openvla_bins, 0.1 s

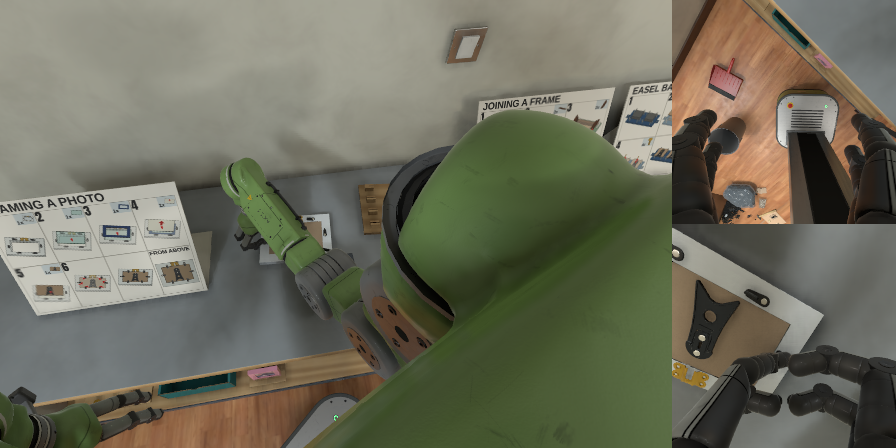R -201 46 905, 0 57 82, -82 47 -33, 0, tips 0 1 147, 18 11 108, -18 11 108, -18 -11 108. L -352 340 492, 0 58 82, 67 -61 43, 126, tips 18 74 147, 18 -74 147, -18 -74 147, -18 74 147. Base. Head -48 55. Camera 804, 0 -58 -82

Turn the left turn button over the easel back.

130 127 129 128 128 128 0 128 128 128 128 128 128 128 128 128 128 128 128 128 128 128 128 128 128 255 128 128 128 128 128 128 128 128 128 128 128 128 128 128 128 128 128
